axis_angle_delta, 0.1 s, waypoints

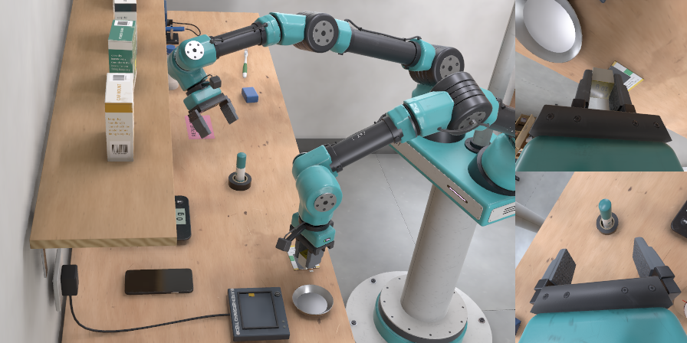R 780 -191 133, -25 69 -68, 94 33 0, 94. L 781 280 62, 0 -1 -100, 12 -99 1, 29. Camera 1564 1271 1200, -43 -68 -59, -87 48 8

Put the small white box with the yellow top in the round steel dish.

right position: 0.0 0.1 -0.1; rotation: 0.60 0.58 0.55 0.1
left position: 2.8 6.6 -0.5; rotation: 0.87 -0.49 -0.06 0.2; gripper: 1.6
